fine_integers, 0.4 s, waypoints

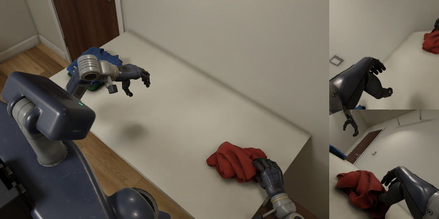R 603 -300 874, 43 72 -55, 28 47 84, 27, tips 15 25 124, 21 67 125, 4 68 125, -13 63 122, -28 67 109. L 455 189 1062, 25 -7 -97, -93 25 -26, 58, tips 15 -11 124, 21 -83 125, 4 -83 125, -13 -83 122, -27 -86 109. Base. Camera -44 -444 1897, 46 45 -77, 70 -71 0
60296,-30028,87386,6786,24707,13374,2675,1511,2536,12425,2064,6657,12514,431,6764,12490,-1258,6275,12203,-2765,6664,10925,45509,18883,106242,-18056,23559,-3104,5757,1488,-1053,12445,2066,-8318,12516,382,-8302,12535,-1273,-8348,12160,-2742,-8575,10922,0,0,0

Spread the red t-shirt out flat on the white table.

60293,-30033,87394,6786,24708,13374,1517,1517,3151,12430,2063,6013,12517,432,6116,12492,-1260,5303,12160,-2772,5843,10925,45513,18872,106244,-18048,23549,-3117,5770,1493,-1051,12445,2062,-8336,12517,387,-8331,12534,-1269,-8366,12161,-2730,-8498,10924,5,-5,-1
